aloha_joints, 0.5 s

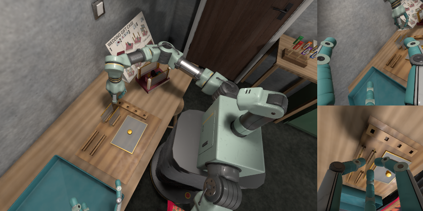R joints 93 26 -82 81 -126 116 34, 576 -119 163, 4 9 -100, -96 29 -1, 23, tips 0 -20 146, 17 9 146, -17 10 147. L joints 19 46 32 119 -103 87 -142, 458 338 321, 68 -73 -7, -73 -68 -10, 142, tips 0 82 147, 71 -41 147, -71 -41 147. Torso joints 282. Camera 332 302 928, 1 -50 -86, -96 -24 13
[0.328, 0.801, 0.563, 2.074, -1.793, 1.523, -2.482, 1.00, 0.000, 0.082, 0.147, 0.071, -0.041, 0.147, -0.071, -0.041, 0.147, 1.630, 0.450, -1.427, 1.406, -2.203, 2.021, 0.586, 0.16, 0.000, -0.020, 0.146, 0.017, 0.009, 0.146, -0.017, 0.010, 0.147, 0.282]

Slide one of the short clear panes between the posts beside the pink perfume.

[0.330, 0.801, 0.562, 2.079, -1.795, 1.522, -2.477, 1.00, 0.000, 0.082, 0.147, 0.071, -0.041, 0.147, -0.071, -0.041, 0.147, 1.643, 0.154, -1.548, 0.961, -2.187, 2.021, 0.368, 0.16, 0.000, -0.020, 0.146, 0.017, 0.009, 0.146, -0.016, 0.010, 0.147, 0.282]
